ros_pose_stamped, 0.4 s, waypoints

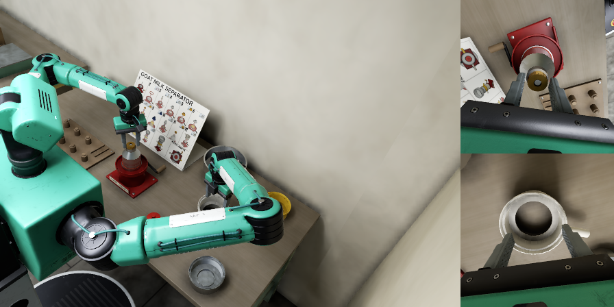R 562 -249 103, 0 -1 -100, -8 -100 1, 78. L 473 126 196, 0 0 -100, -88 47 0, 39. Base. Camera -201 -720 1171, 63 38 -67, 62 -77 15
right_pose: {position: {x: 0.5616, y: -0.2487, z: 0.1031}, orientation: {x: 0.999, y: -0.041, z: -0.001, w: 0.006}}
right_gripper: {position: 0.0783}
left_pose: {position: {x: 0.4734, y: 0.1261, z: 0.1961}, orientation: {x: 0.515, y: -0.857, z: -0.001, w: 0.001}}
left_gripper: {position: 0.0392}
base: {forward: 0.0000, left: 0.0000, turn_left: 0.000}

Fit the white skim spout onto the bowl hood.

right_pose: {position: {x: 0.5616, y: -0.2486, z: 0.1030}, orientation: {x: 0.999, y: -0.041, z: -0.001, w: 0.006}}
left_pose: {position: {x: 0.4734, y: 0.1267, z: 0.1963}, orientation: {x: 0.842, y: -0.540, z: -0.001, w: 0.001}}
base: {forward: 0.0000, left: -0.0001, turn_left: 0.000}
